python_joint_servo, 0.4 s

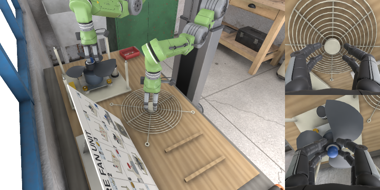R joints -18 50 3 59 123 144 76, 636 -17 160, -1 0 -100, 43 90 0, 22, tips 18 -21 144, 18 17 144, -18 21 146, -18 -21 146. L joints 13 -1 48 58 131 133 -16, 521 299 57, -1 -1 -100, 69 73 -1, 56, tips 19 36 146, 18 -36 147, -18 -36 146, -18 36 146. Torso joints 754. Base. Camera 880 723 630, -43 -58 -69, -81 58 1
right.servo_j([-0.313, 0.870, 0.045, 1.023, 2.147, 2.520, 1.328])
right.gripper.move(0.022)
right.move_thumb(0.018, -0.021, 0.144)
right.move_index(0.018, 0.017, 0.144)
right.move_middle(-0.018, 0.021, 0.146)
right.move_ring(-0.018, -0.021, 0.146)
left.servo_j([0.229, -0.010, 0.836, 1.010, 2.285, 2.330, -0.273])
left.gripper.move(0.056)
left.move_thumb(0.019, 0.036, 0.146)
left.move_index(0.018, -0.036, 0.147)
left.move_middle(-0.018, -0.036, 0.146)
left.move_ring(-0.018, 0.036, 0.146)
torso.move(0.754)
base.move(0.000, 0.000, 0.000)

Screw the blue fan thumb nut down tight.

right.servo_j([-0.314, 0.864, 0.051, 1.029, 2.139, 2.529, 1.322])
right.gripper.move(0.000)
right.move_thumb(0.018, -0.002, 0.136)
right.move_index(0.018, -0.007, 0.133)
right.move_middle(-0.018, -0.014, 0.127)
right.move_ring(-0.018, 0.013, 0.129)
left.servo_j([0.229, -0.013, 0.838, 1.012, 2.284, 2.331, -0.274])
left.move_ring(-0.018, 0.037, 0.146)
